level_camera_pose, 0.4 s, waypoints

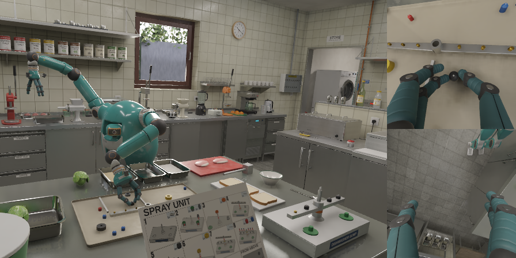R -1047 196 1949, 0 100 0, 85 0 -52, 126, tips 0 -75 146, 12 74 147, -12 74 147. L -254 611 1295, 52 74 -41, -77 21 -60, 21, tips 0 22 148, 12 -22 146, -12 -11 147. Base. Camera 640, 1 19 98, 100 -6 0
R238549737500600500585500448126t500500500i500500500m500500500 L436653574552574459423521440021t500500500i500500500m500500500 B500500500

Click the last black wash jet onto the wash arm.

L436653574552574459423521440036t500509499i500492500m500488499
